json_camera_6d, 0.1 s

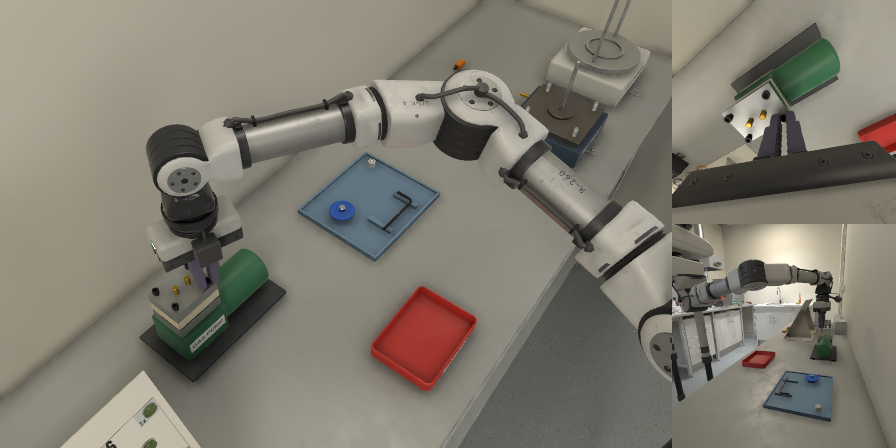R -184 75 890, -1 66 75, 84 -40 37, 9. Base. Camera 866, 3 -66 -75
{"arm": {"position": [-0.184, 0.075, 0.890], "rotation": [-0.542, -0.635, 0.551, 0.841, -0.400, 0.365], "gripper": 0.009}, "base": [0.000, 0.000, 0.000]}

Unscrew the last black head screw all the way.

{"arm": {"position": [-0.184, 0.074, 0.890], "rotation": [-0.905, -0.329, 0.271, 0.426, -0.674, 0.603], "gripper": 0.000}, "base": [0.000, 0.000, 0.000]}
